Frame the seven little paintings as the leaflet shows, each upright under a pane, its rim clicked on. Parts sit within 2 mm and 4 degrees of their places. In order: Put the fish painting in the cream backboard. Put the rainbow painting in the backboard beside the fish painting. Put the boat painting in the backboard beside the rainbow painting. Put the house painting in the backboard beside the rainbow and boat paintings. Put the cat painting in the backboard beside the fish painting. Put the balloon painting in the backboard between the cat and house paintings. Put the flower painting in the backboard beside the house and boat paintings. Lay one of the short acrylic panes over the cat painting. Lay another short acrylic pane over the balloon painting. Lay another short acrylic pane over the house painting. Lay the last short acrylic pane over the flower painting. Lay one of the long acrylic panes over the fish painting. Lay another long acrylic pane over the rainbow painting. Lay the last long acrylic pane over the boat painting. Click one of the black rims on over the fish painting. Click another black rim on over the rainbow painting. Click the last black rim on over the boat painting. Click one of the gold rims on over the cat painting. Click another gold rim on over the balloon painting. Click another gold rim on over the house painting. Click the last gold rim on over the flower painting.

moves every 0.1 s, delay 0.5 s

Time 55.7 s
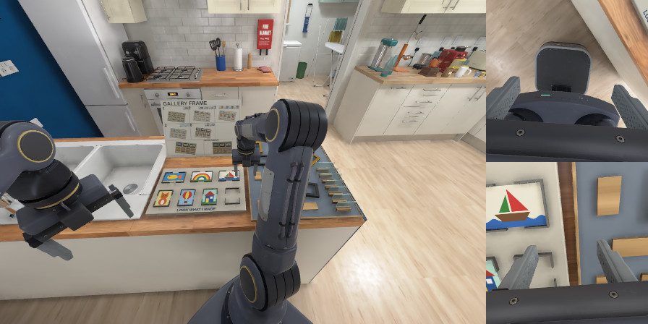C542 R514643389500600500600500506070e530545323 L428595296500600500564500577110e437537218 E450542

R526505507500500499500
R516505504
R507504501
hold
hold
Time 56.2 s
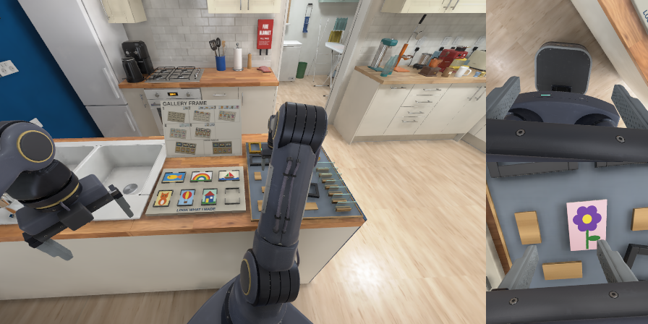C542 R541645398499600500600501505070e533549330 L428595296500600500564500577110e437537218 E450542

hold
hold
R499505499
R499511499
R500516498
R500518498
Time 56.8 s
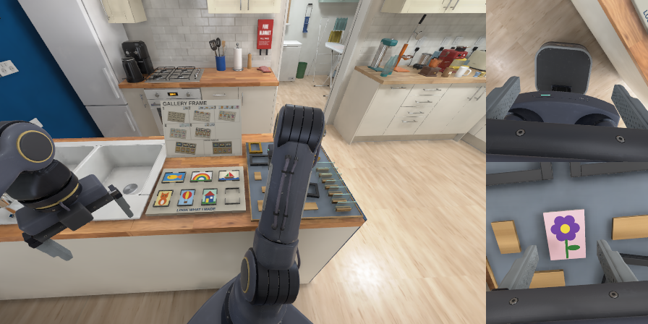C542 R545647400500600500600500505070e534551332 L428595296500600500564500577110e437537218 E450542

R500515498
R500512499
R500508499
R500504499500500500478
R500501499
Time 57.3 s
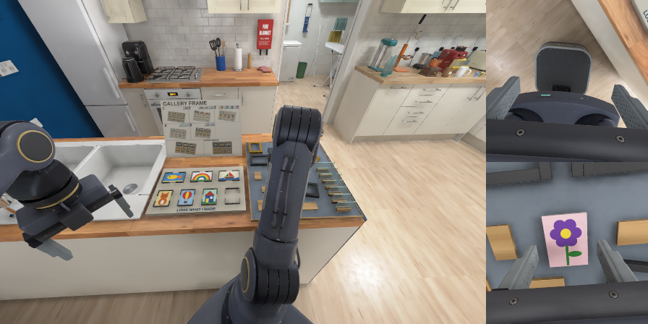C542 R545654400500600500600500505070e533553334 L428595296500600500564500577110e437537218 E450542

hold
R500499498
hold
hold
R499497499
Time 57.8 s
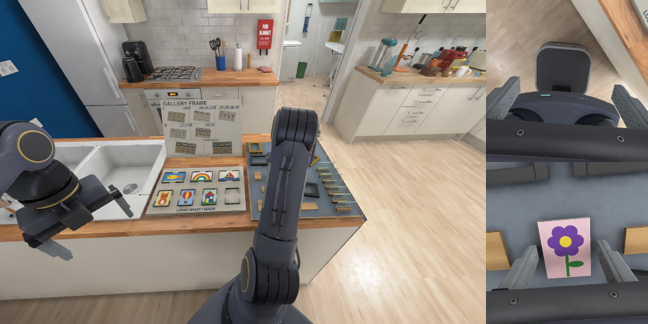C542 R545658400500600500600500505070e533554336 L428595296500600500564500577110e437537218 E450542

R497490497501500500490
R492483494
R480480486501500501500
R467480478501500502500
R455483472501500503500
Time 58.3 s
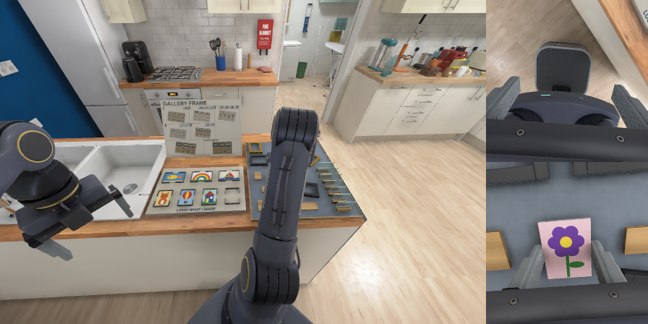C542 R545658400500600500600500505055e533554337 L428595296500600500564500577110e437537218 E450542

R449487469501500503500
R447492467501499503500
R446495466501499503500
R447498467502500503500
R453501471502500503500
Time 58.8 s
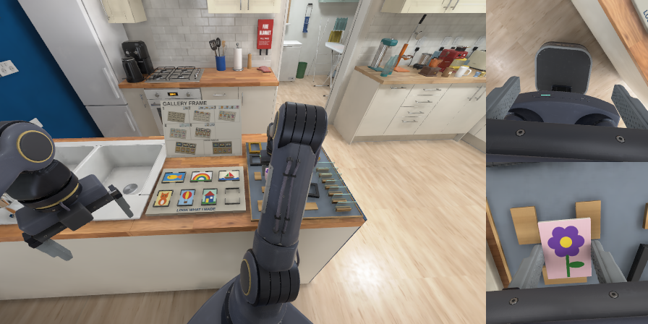C542 R534649393498600502600502505055e533548328 L428595296500600500564500577110e437537218 E450542

R460505475
R469508480501500502500
R480511487
R491511493
R497506497
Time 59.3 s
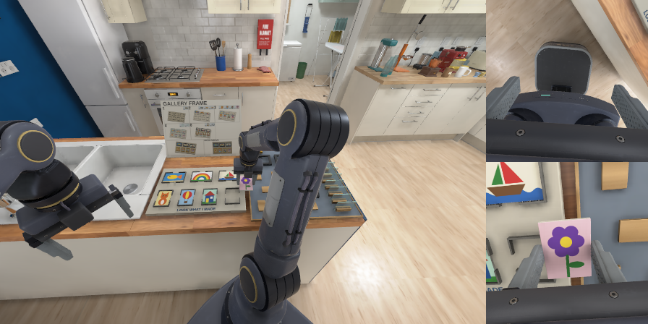C542 R502647374493600506600507506055e533541314 L428595296500600500564500577110e437537218 E450542

R500501499
hold
hold
R500501499
R500504499500499500500
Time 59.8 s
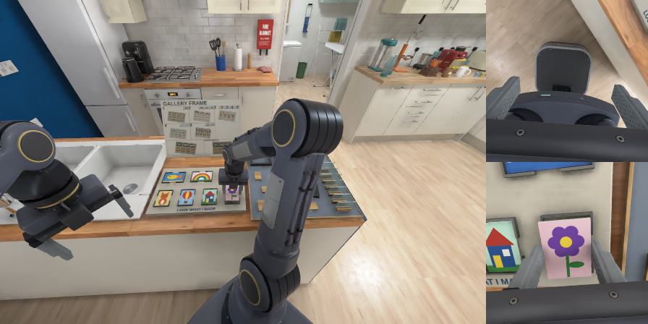C542 R493652368491599506599509506055e531541316 L428595296500600500564500577110e437537218 E450542

R501504499
R501503498
R501502497
R502501497
R502501498499500498500
R501502499497501496500
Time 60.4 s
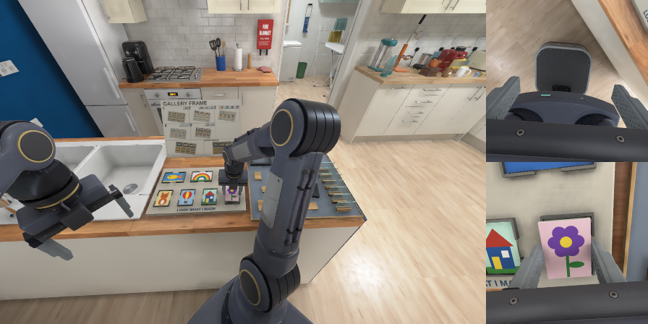C542 R493653368491599506599509506055e531542317 L428595296500600500564500577110e437537218 E450542

R500505499496501494500
R500505499497500494510
R500503499498499496500
R500501499
R500500499500500500500
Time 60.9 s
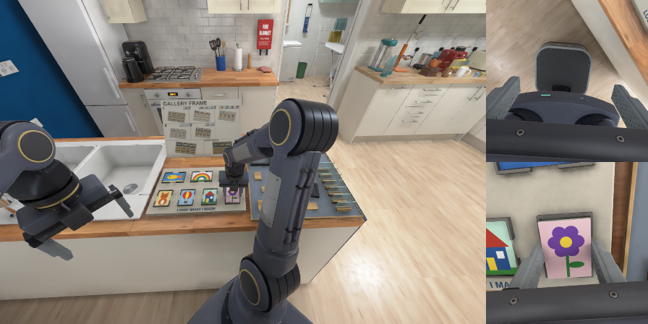C542 R493655368492600505599508506055e530542318 L428595296500600500564500577110e437537218 E450542

hold
hold
hold
hold
R500488499
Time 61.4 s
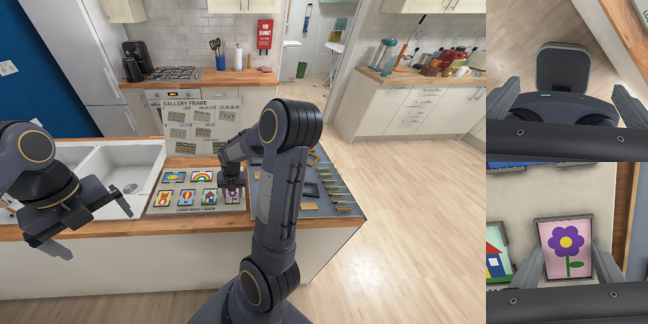C542 R493657368500600500600500506055e526543322 L428595296500600500564500577110e437537218 E450542

R504477499500500500525
R519473499503500500500
R536473499505500500500
R551478499507500500500
R559483498509500500500
R562488497510500500500
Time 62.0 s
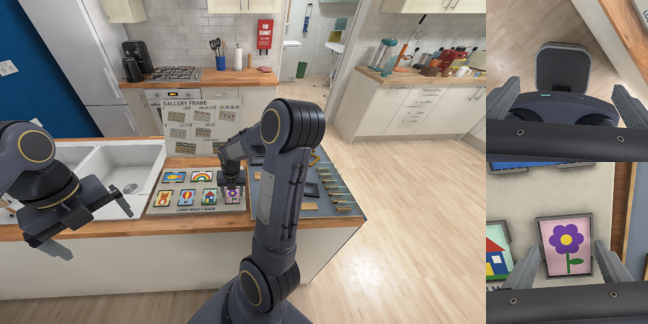C542 R494652368500600500600500506065e528542319 L428595296500600500564500577110e437537218 E450542

R563490496510501500500
R563492494509501500500
R563493493509500500500
R564494492510500500500
R562495490510500500500e507502476
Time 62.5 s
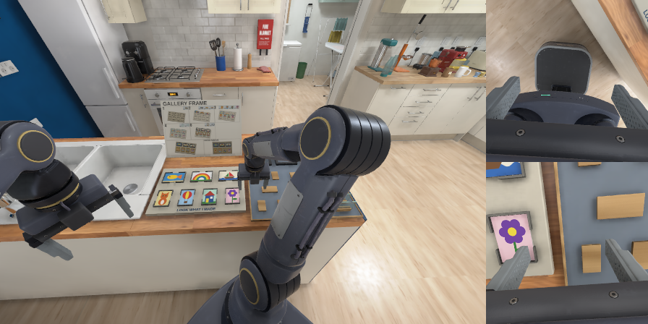C542 R521642368499599515600500506090e542538299 L428595296500600500564500577110e437537218 E450542

R563495489510500500500e511504478
R563496488510500499500e519508478
R564497487510500499500e527514475
R563497485510501500500
R559498484509501500500
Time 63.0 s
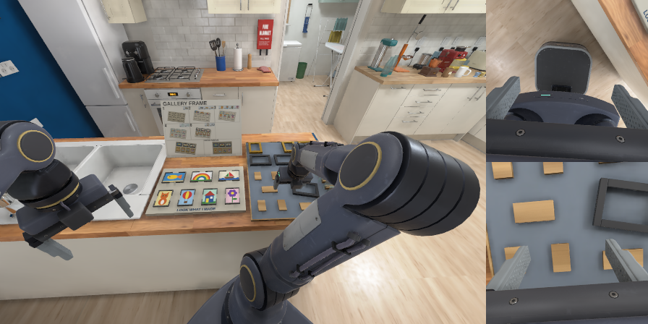C542 R556639365497594533600501505090e549539282 L428595296500600500564500577110e437537218 E450542

R553500485508500500500
R544502487506500500500
R537503488505500499500
R524504491504500499500
R514505495
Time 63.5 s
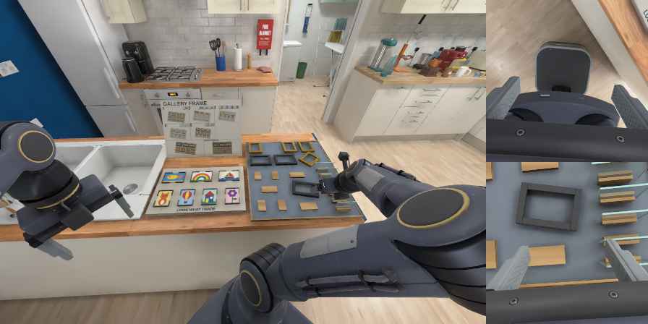C542 R587638359497587548600501505090e560545270 L428595296500600500564500577110e437537218 E450542

R506503498501501500500
R501500499
hold
hold
hold
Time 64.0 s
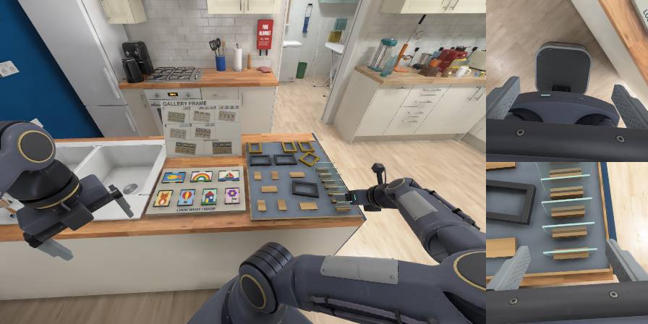C542 R607640353497582557600500506090e574558259 L428595296500600500564500577110e436537218 E450542

hold
hold
R498499500
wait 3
R499504498
R498510498
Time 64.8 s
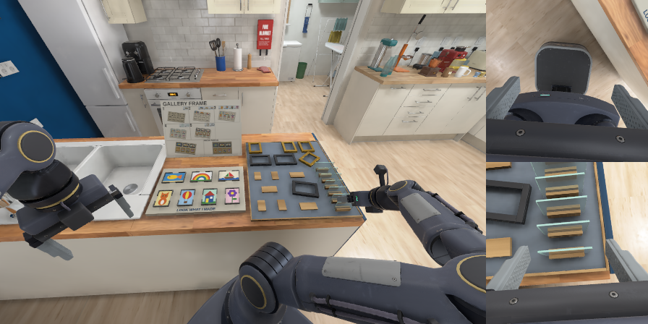C542 R608640353497582557600500505090e574558258 L428595296500600500564500577110e437537218 E450542

R497514498
R497514499
R498513499
R499511499
R500507499
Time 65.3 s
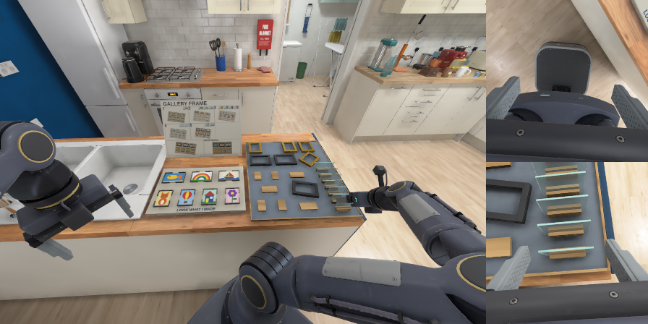C542 R607643353497582557600501505090e575559258 L428595296500600500564500577110e437537218 E450542

R500503499500500499478
hold
hold
hold
hold
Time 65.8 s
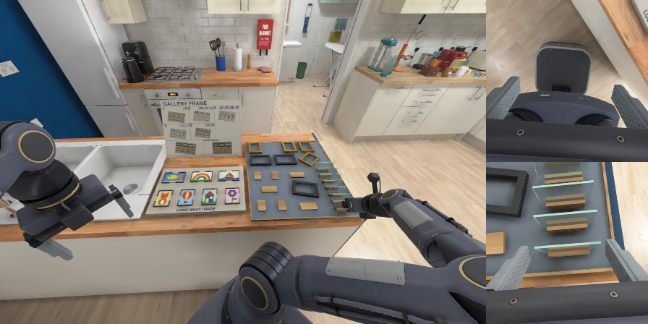C542 R606649353497582557600501505090e578562259 L428595296500600500564500577110e436537218 E450542

hold
R500498499
R499490499
R497480500500500501500
R485474504499502504500
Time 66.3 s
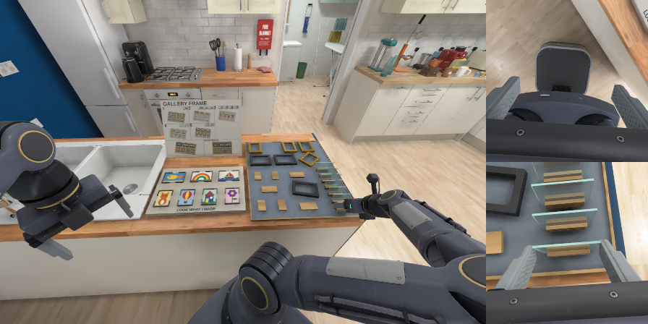C542 R607650353497582557600500505075e578562259 L428595296500600500564500577110e437537218 E450542

R470473509497505507500
R454479515495508511500
R442486518494509514500
R438492517493510515500
R437494516493511515500
R437495514493511514500
